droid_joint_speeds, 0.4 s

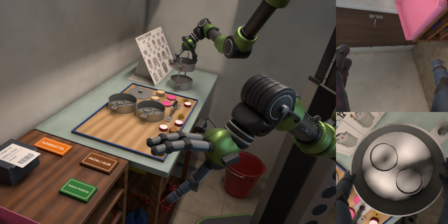R joints 84 25 72 44 -93 76, 232 -787 159, 11 -23 -97, -95 -32 -3, 126, tips 0 -70 147, 12 83 142, -12 83 141. L joints 11 -6 129 0 -92 0, 565 316 324, 92 19 -34, -33 -6 -94, 126, tips 0 75 145, 12 -74 147, -12 -74 147. Torso joints 749. Base. Camera 672 670 663, -22 -84 -49, -97 19 12

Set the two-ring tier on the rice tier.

[0.00, 0.04, -0.44, 0.01, 0.28, -0.28, 0.04, 0.000, 0.000, 0.000, 0.000, 0.000, 0.000, 0.000, 0.000, 0.000, 0.00, 0.00, 0.00, 0.00, 0.00, 0.00, 0.00, 0.000, 0.000, 0.000, 0.000, 0.000, 0.000, 0.000, 0.000, 0.000, 0.000, 0.000, 0.000, 0.000]
